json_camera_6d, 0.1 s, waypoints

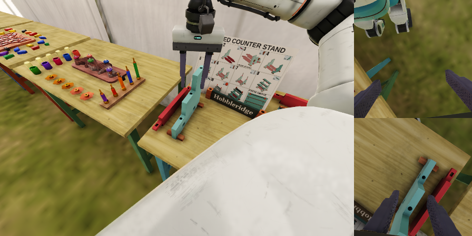R 55 -121 449, 0 64 77, -99 -9 8, 56. L -305 82 104, 0 64 77, -80 47 -39, 128. Base. Head -37 50. Camera 522, 0 -64 -77
{"right": {"position": [0.055, -0.121, 0.449], "rotation": [-0.119, 0.762, -0.637, -0.993, -0.090, 0.079], "gripper": 0.056}, "left": {"position": [-0.305, 0.082, 0.104], "rotation": [0.605, 0.613, -0.508, -0.796, 0.466, -0.386], "gripper": 0.128}, "base": [0.000, 0.000, 0.000], "head": [-0.650, 0.878]}

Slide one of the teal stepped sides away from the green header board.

{"right": {"position": [0.058, -0.158, 0.480], "rotation": [-0.404, 0.705, -0.583, -0.915, -0.311, 0.259], "gripper": 0.056}, "left": {"position": [-0.305, 0.082, 0.105], "rotation": [0.605, 0.612, -0.508, -0.796, 0.466, -0.386], "gripper": 0.128}, "base": [0.000, 0.000, 0.000], "head": [-0.642, 0.879]}
